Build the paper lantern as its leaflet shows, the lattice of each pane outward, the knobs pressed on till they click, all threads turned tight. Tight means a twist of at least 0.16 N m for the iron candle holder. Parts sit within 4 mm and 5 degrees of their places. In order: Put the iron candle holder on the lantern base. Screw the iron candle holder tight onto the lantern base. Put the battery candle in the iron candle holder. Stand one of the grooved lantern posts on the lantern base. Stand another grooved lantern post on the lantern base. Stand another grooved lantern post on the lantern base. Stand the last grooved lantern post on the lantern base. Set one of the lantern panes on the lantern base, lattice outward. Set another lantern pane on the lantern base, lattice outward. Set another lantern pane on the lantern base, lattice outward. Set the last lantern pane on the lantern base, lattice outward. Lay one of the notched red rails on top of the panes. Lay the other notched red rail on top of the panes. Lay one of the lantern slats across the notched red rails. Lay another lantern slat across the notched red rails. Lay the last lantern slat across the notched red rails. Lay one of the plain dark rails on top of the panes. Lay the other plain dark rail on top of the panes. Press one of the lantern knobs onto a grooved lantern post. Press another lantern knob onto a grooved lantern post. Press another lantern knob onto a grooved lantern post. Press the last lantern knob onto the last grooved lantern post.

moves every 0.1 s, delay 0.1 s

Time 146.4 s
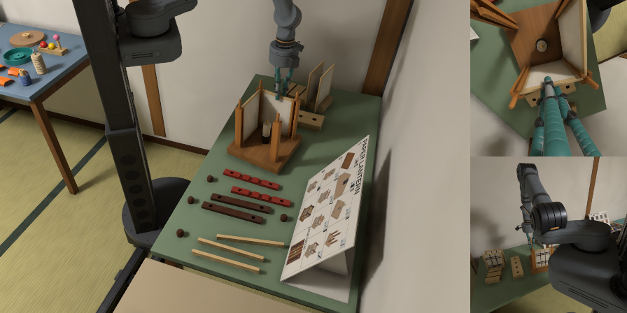C543 R539695544500600499400500503025e508572558

hold
hold
hold
hold
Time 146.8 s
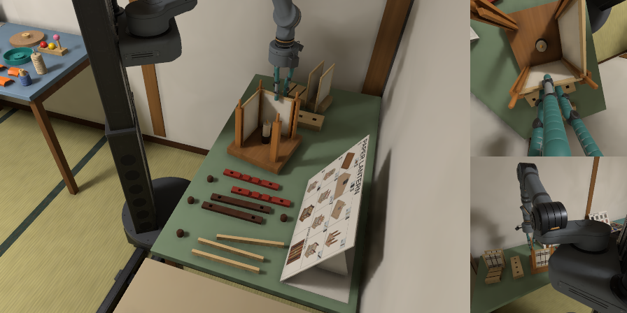C543 R539694544500600499400500503026e508572558

R500500500
hold
hold
R500489500
R501478502500499500500
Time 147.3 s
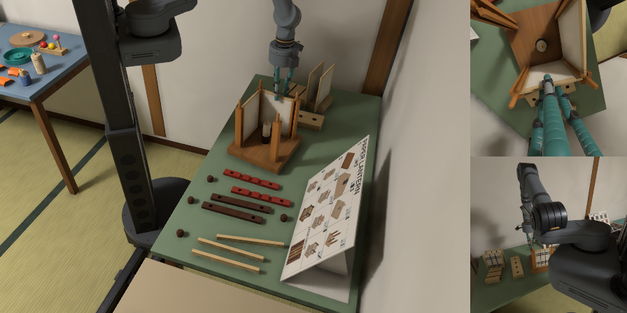C543 R539693544500600499400500503026e507570558

R509471512500497500500
R518472524500494500500
R528478537500491500500
R535487546501490501500
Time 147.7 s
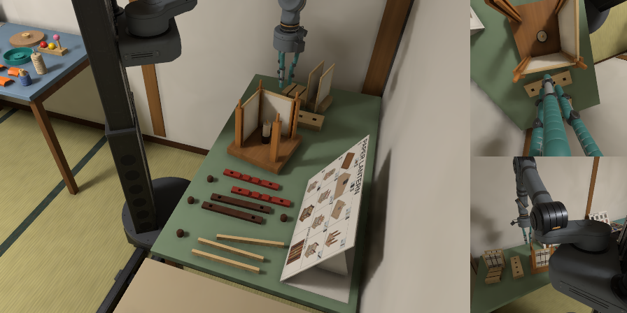C543 R546681553501600499400501495026e506565566

R538493550501488501500
R538497549501488500500
R538501549501488499500
R538504550501488499500
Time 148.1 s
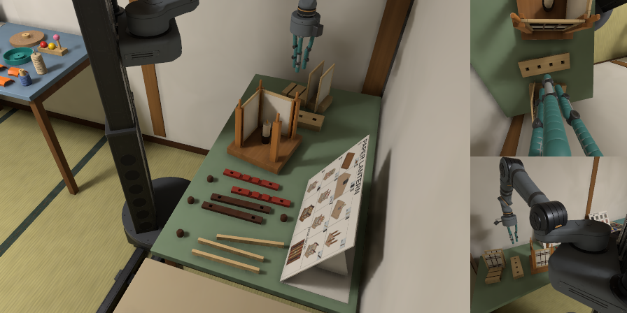C543 R562680574499600499402499478026e515571577

R538507550501488499500
R538510549501488499500
R536517546501489499500
R532523541501491499500
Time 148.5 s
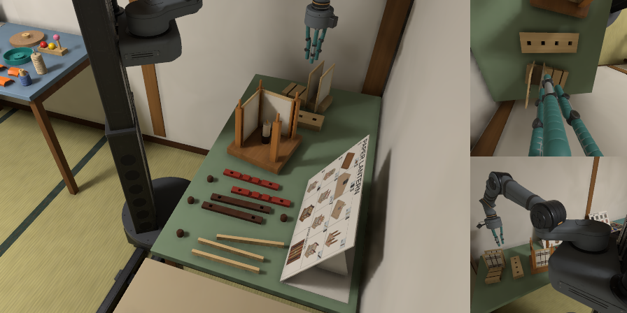C543 R578684595499600499408499461026e525586587

R521528525501494499500
R510527510
R503517501
hold
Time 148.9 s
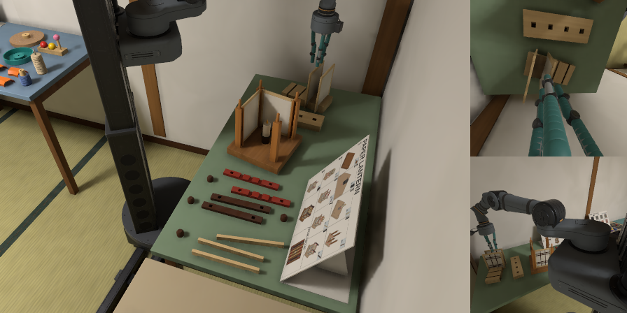C543 R583694602499600499410499456026e529600589

hold
hold
hold
hold
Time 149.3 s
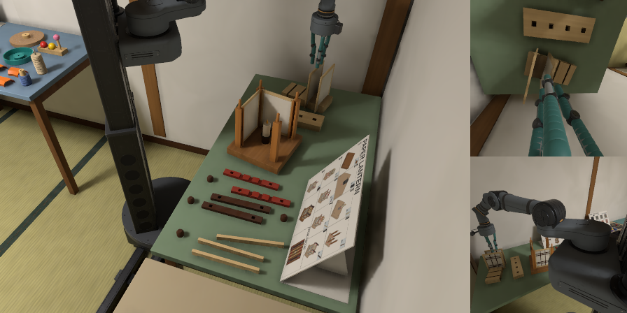C543 R583694602500600500410500456026e529599589

R501510500
R501520500
R501525500
R502521500
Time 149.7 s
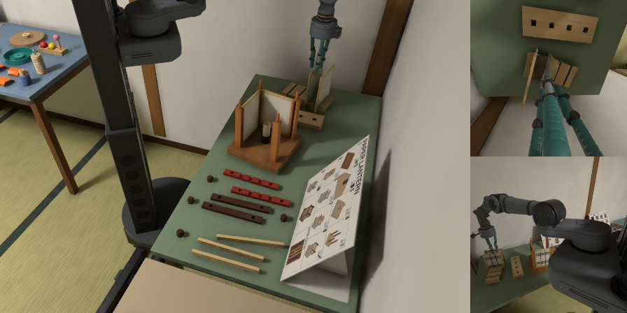C543 R583701602499600500410499456026e530605589

R501513500
hold
hold
R500499500501500499474
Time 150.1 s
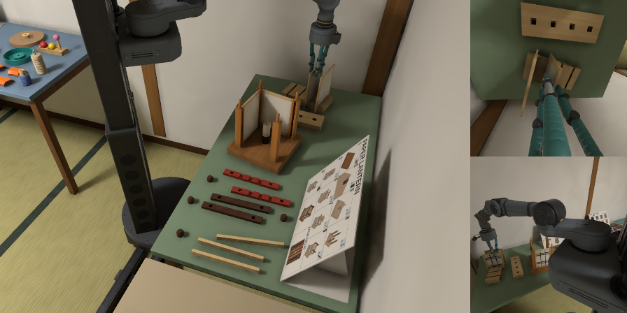C543 R583704602500600500410500456026e530608589

hold
R500500500500500500500
hold
hold
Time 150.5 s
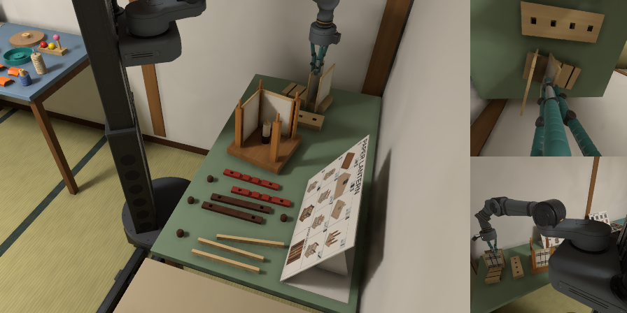C543 R583704602500600501410500457012e530607589

hold
hold
hold
hold
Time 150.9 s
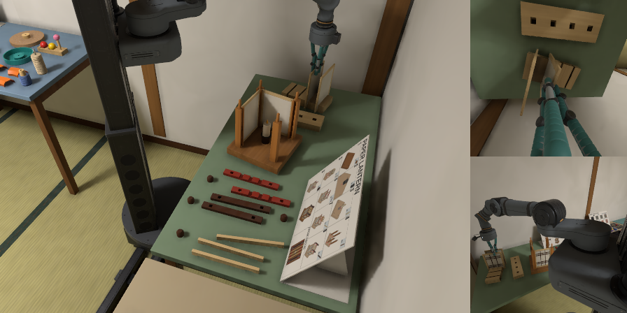C543 R583704602500600501410500456011e530607589

hold
R500489500
R500478500
R500471499
R498468497499499500500
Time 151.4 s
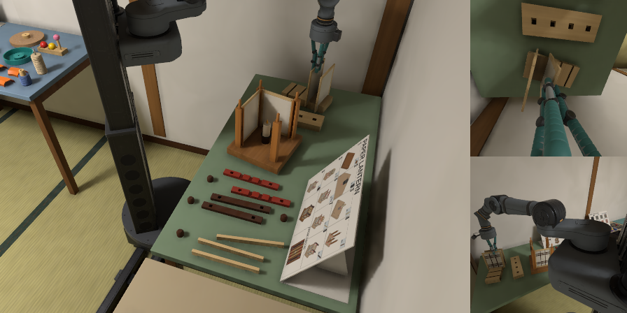C543 R583698602500600501410501456011e529601589

R491463489499494500500
R483458480500488500500
R475457470500483501500e478447487
R470459464499480501500
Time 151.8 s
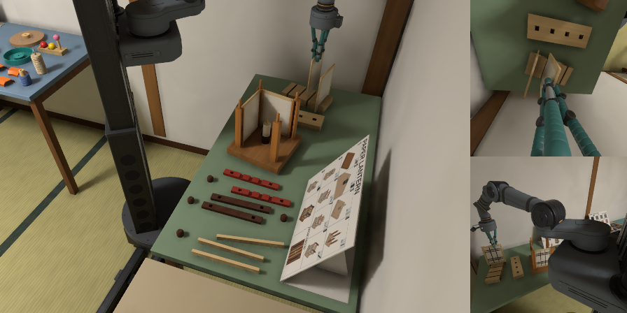C543 R579681596502600501416502446011e523580586

R468463461499479502500
R468465460499478502500
R469466458499478502500
R468466458499478502500
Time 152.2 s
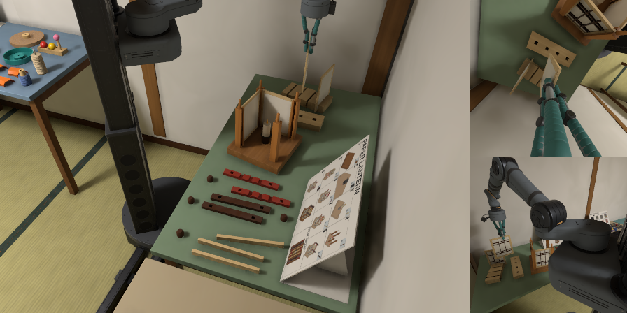C543 R566665579502600501437502422011e511561577

R468466458500478502500
R468467459500478501500
R469467458499479501500
R469467457499479502500
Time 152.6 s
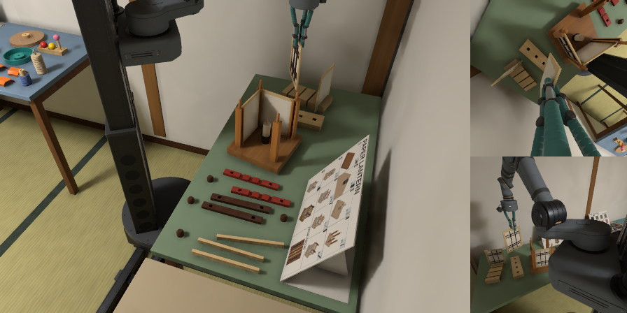C543 R552651562502600501465501406011e497548568

R470469456500479502500
R470471455500478502500
R470474452500477501500
R471478450499476501500
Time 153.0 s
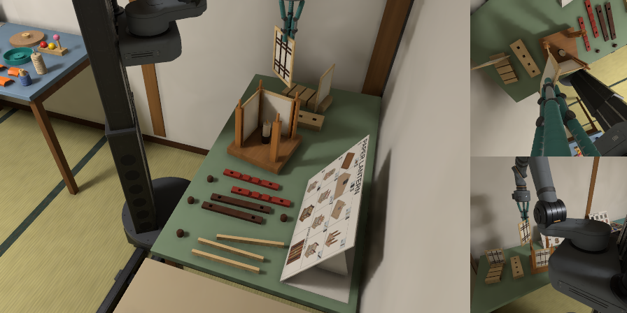C543 R539637543502600501497501400011e485541560

R473484447499476501500
R475492445500476502500
R477503445500476502500
R480512451499478501500
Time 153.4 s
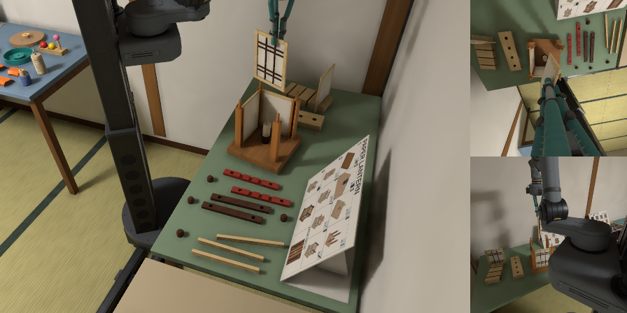C543 R528632520501600501532500405011e480539548

R487520470499486500500
R495523488
R500515499
R501505501
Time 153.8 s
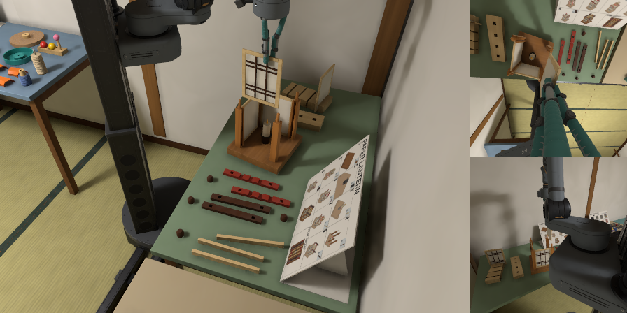C543 R523640509500600501547500412011e482540543

hold
hold
hold
hold
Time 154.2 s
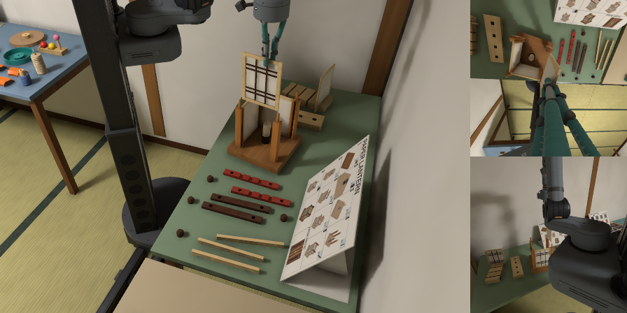C543 R523640509501600500547500412011e481540543

R499502500
R497504500
R497505500
R499505500
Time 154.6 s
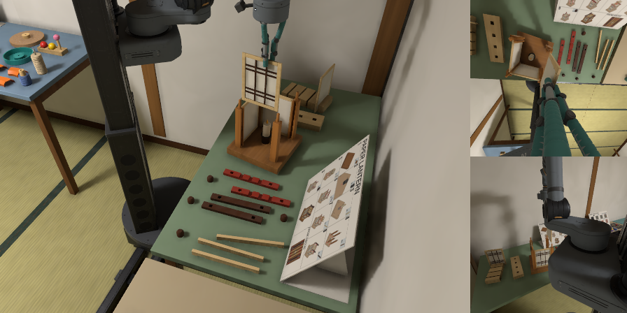C543 R522642509501600500547500412011e481540543

R500505500
R500505500
R500505500
R500505500
